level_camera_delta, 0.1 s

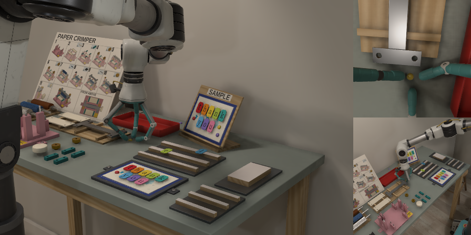R -138 527 1415, -4 100 -2, 90 5 42, 27, tips 0 -20 167, 17 10 167, -17 10 167. Base. Camera 510, 0 29 96, 100 0 0

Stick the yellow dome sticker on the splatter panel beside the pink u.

R500505500500500500501t500500500i500500500m500499500 B500500500
